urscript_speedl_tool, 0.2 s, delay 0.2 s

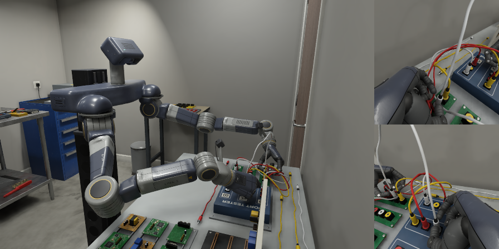R 208 447 791, 19 73 66, 96 -2 -26, 4, tips 18 33 107, 18 61 108, 7 44 68, -10 40 61, -21 38 55. L 328 462 936, -54 73 -43, -63 -1 77, 12, tips 18 -28 107, 17 -66 108, 6 -44 79, -10 -40 63, -21 -38 58. Base. Camera 508, 0 26 97, 100 0 0

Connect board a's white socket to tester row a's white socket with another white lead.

speedl(in_tool([0.007, 0.000, -0.027, 0.28, -1.04, -0.56]), a=5) # right
rq_move(233) # right
set_thumb([-0.003, -0.005, -0.004]) # right
set_index([0.000, 0.000, 0.000]) # right
set_middle([0.000, 0.000, 0.016]) # right
set_ring([0.000, 0.000, 0.005]) # right
set_little([0.000, 0.000, 0.000]) # right
speedl(in_tool([0.008, 0.002, -0.029, 0.02, -1.06, -0.05]), a=5) # left
rq_move(255) # left
set_thumb([0.000, 0.005, 0.004]) # left
set_index([-0.001, -0.007, 0.006]) # left
set_middle([0.000, 0.000, 0.000]) # left
set_ring([0.000, 0.002, 0.004]) # left
set_little([0.001, 0.001, 0.004]) # left
set_base([0.000, 0.000, 0.00])
